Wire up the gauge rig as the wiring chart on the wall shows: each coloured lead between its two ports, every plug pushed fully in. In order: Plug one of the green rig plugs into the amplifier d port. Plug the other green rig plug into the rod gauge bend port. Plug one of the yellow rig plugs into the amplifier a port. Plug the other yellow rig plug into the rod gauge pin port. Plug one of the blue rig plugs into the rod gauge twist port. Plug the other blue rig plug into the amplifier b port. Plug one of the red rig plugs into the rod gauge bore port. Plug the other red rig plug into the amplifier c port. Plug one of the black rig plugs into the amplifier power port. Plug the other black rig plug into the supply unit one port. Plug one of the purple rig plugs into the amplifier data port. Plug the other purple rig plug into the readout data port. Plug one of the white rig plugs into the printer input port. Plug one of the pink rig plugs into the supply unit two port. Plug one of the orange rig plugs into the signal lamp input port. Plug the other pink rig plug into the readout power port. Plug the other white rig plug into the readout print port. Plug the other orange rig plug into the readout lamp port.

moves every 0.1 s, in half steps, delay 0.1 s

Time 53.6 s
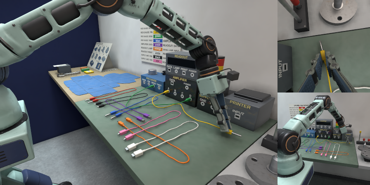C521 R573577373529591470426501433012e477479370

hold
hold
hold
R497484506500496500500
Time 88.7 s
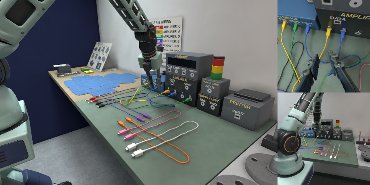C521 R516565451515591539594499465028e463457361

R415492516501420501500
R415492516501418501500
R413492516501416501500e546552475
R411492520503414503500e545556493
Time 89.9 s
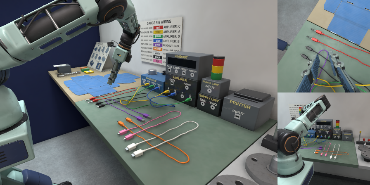C521 R457560463458591501503500600028e476482377

R407518522501418501500
R414532520501426501500
R427544516500436500500
R446544510500452500500
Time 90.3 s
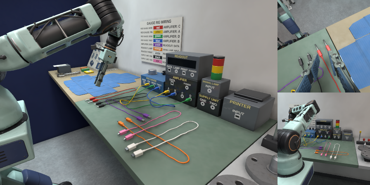C521 R440565467462591480454500589028e471488392

R465536508500470500500
R482522505500484500500
hold
R500502500
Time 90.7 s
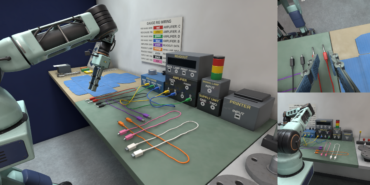C521 R433572469467590472436501577028e466493402

hold
hold
R501510501504502496500
R501524501508502491500e510496484
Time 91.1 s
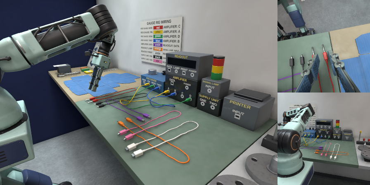C521 R434572469467591473436500577028e466493402

R501538499510502490500e512502484
R500544500508504491500
R500540500
R501528501
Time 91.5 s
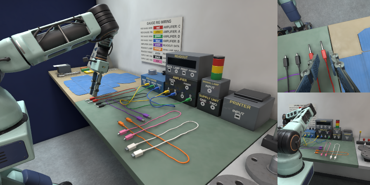C521 R434581469473594479438500579028e468494400

R501514501
hold
hold
R500500500501500499472
hold
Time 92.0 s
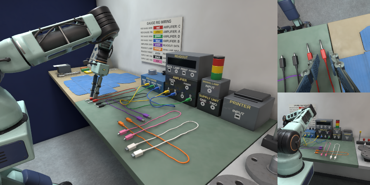C521 R434583469473594479438500579028e468494400

hold
hold
hold
hold
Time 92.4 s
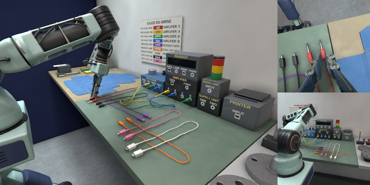C521 R434583469474594480438500579012e468494400

R500498500
R500484500
R500468500
R500462500
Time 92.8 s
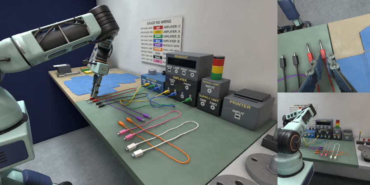C521 R434581469474594480438500579012e468492399

R500466500
R500480500
hold
R500500500499500501500
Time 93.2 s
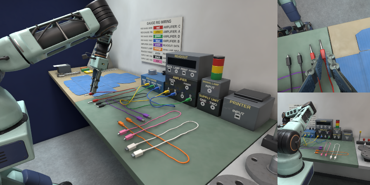C521 R434575469474594480438500579012e467490399

hold
hold
R506486503500512500500
R516468507500528500500
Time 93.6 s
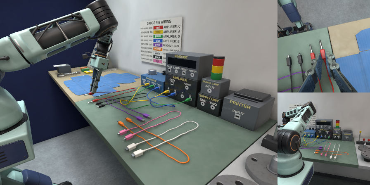C521 R434575469473594479439500579012e468490398

R527454512500550500500
R536450518500566500500e515470459
R546460522499578501500
R553472526500584503500
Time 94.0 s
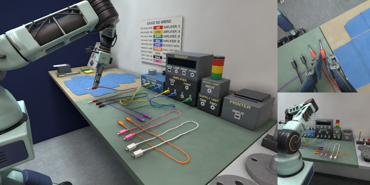C521 R439566472468594490469500595012e469485393

R556486529500586503500
R556494529500588503500
R554498530500588503500
R554500530501588501500e494468472
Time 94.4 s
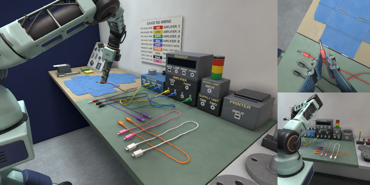C521 R453562478467593515540500592012e471476382

R556500531501588501500
R556500531501588501500
R553500531501588501500
R550500531500586500500
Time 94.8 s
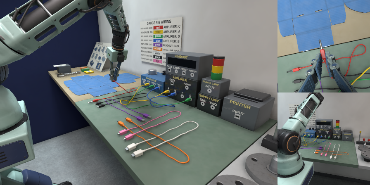C521 R465562485482593533588500547012e466468380

R550500534500588500500
R550500534501588499500
R552500536501590499500
R553502537500588497500
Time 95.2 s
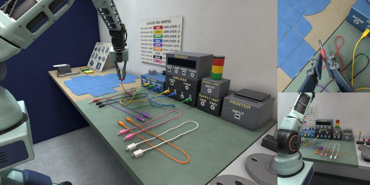C521 R476562492506592539599501484012e452460389

R555512541500586497500e439514581
R555524541501580496500e452536584
R549542536500562497500e469550576
R537552530500542497500e484558563
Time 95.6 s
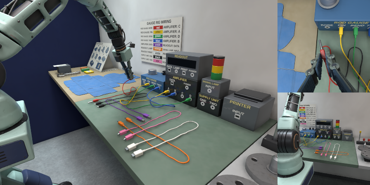C521 R488565500527592529572501430012e443467406

R527548521500524497500e495548543
R516536512500512497500e499534527
R507520507
R501510501500502500500
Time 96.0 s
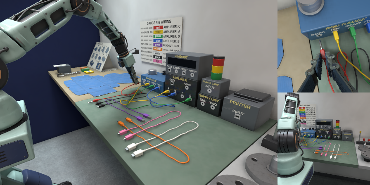C521 R493574505533591524559500419012e442475413

hold
hold
R500500500
R503498503499500499500
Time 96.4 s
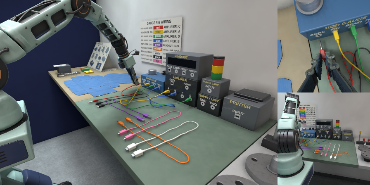C521 R493574505533591524559501419012e443475412

R506498506
R507500507499502499500
R509498505
R509498505
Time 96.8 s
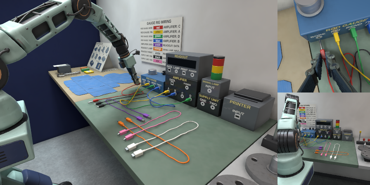C521 R494574506534591523558499418012e442477414

R510498507
R510502507
R510500507
R511498508
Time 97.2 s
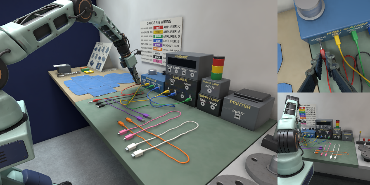C521 R496574507534591523558499418012e443479414

R513498510
R510500507
R509500505
R510500507
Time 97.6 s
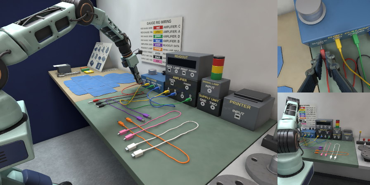C521 R498574509534591523558499418012e444482416

R513500510
R513502510
R511502508
R514502508
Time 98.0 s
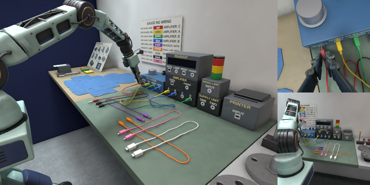C521 R500574510533592522558499418012e445484416

R517500511
R519500512
R517500511
R517500511
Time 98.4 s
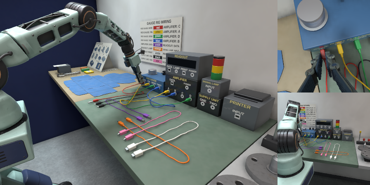C521 R502574511533592522558499418012e446488418

R517500511
R521502512
R524502515
R501504501500500500500
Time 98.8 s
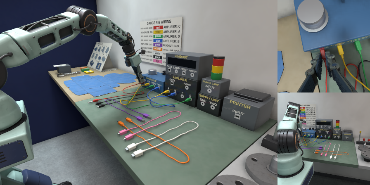C521 R503574512532592521558499418013e446491419

R499502499503500497500
hold
hold
hold
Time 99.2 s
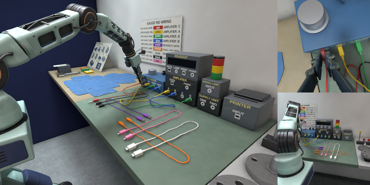C521 R503574512533592523558499418012e446488418

hold
R498500496501502499500
R497500494
hold
hold
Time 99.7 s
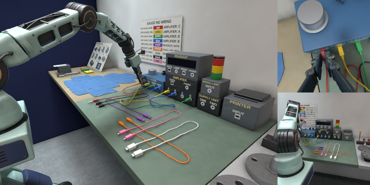C521 R503574512534591524557500418012e445487417

R500498500500500500500
hold
hold
hold
R499500499500500500516
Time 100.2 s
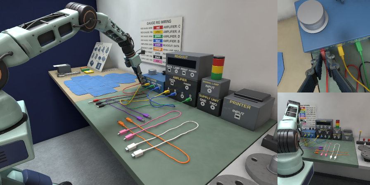C521 R503574512534591524557500418012e446487417

hold
hold
hold
R500498500
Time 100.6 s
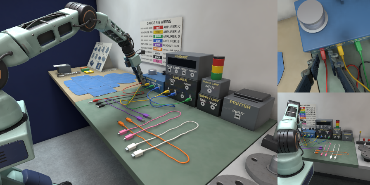C521 R502574511534591524557500418028e445487417

R490490493
R478480485499500501500
R470470477499498501500
R464466474500494500500
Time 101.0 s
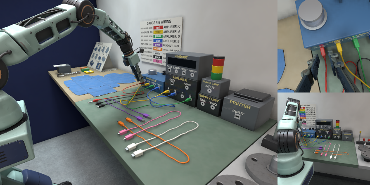C521 R499571509534591524558500418028e445483416

R460468467500478500500
R455472460499456501500
R454480456499436501500
R451486456501420501500
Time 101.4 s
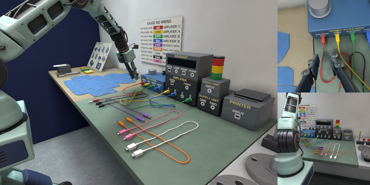C521 R489564500526591532579499439028e445465402

R451492456500412503500
R454492456500412503500
R454490459502410504500e585524418
R454490459503410503500e583542427
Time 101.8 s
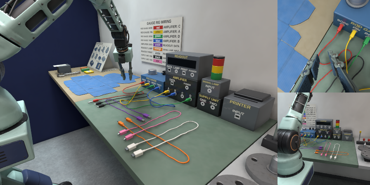C521 R479563491501591541600499499028e459464384

R457490458503410503500
R455490460502410504500
R454490461502410504500
R454494461500410503500
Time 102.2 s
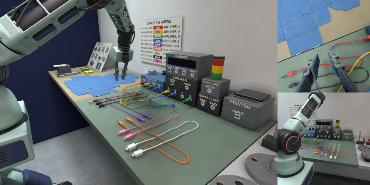C521 R469561482475591533579500561028e472474376

R451494461500412503500
R451494461500412503500
R450494463501412501500
R448496464501412501500
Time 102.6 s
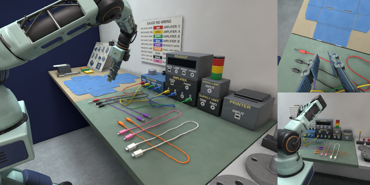C521 R458560474460591511526500597028e475482380

R445506462500410503500e495538548
R444518460499412501500
R443534462499420501500
R447544463500430500500
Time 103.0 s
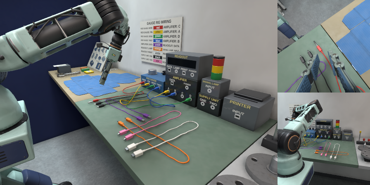C521 R446563465461590484462500593028e473488390

R460544470500448500500
R474534481500468500500
R487518490500486500500
R494508497500496500500
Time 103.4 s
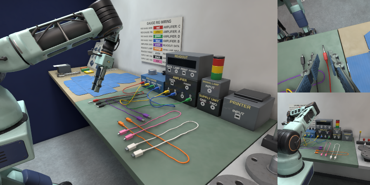C521 R439571461467590473438500578028e472491394

hold
hold
R504512501504504496500
R506524503508506491500
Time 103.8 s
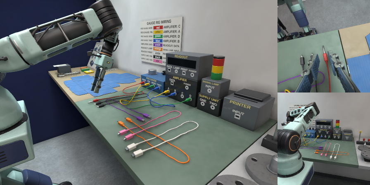C521 R439571461467591474438500579028e472491394

R506538503510506490500e510502487
R506546503508504489500e510508490
R504540501e507512496
R500530500501502499500e503508500
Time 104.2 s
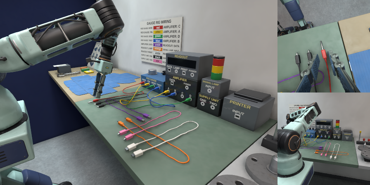C521 R441581461473594480441500581028e474492392

Re501504499
R500504500
hold
R500500500500500500472
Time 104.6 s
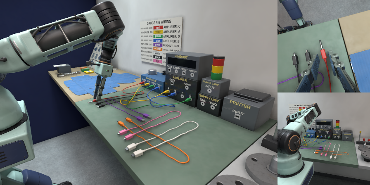C521 R441583461473594481441500581028e474493392

hold
hold
hold
hold
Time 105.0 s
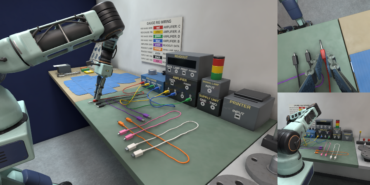C521 R441583461473594481441500581012e474493392

hold
R500498500
R500484500
R500468500
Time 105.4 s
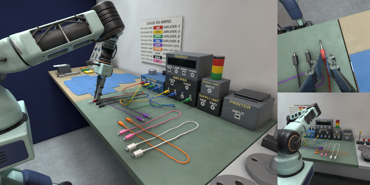C521 R441581461473594481441500581012e474492391

R500462500
R500468500
R501480501
hold
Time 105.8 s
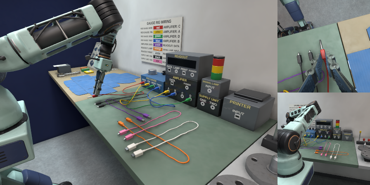C521 R441575461473594481442500581012e473489390

R500500500
hold
R501498499
R508486497500510500500
R517472497500522500500
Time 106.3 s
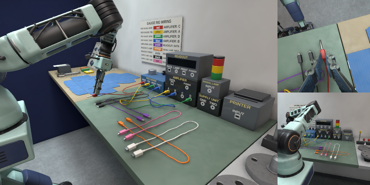C521 R441574461473594481442500582012e473488390

R531454491500536500500
R542442488500550500500
R562444482500564500500e514460425
R577458477499574501500
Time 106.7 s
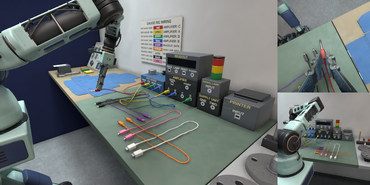C521 R449564459469595491471500596012e475479377

R587480473500580503500
R593494470500582503500
R596500470499582501500
R597502471499582501500
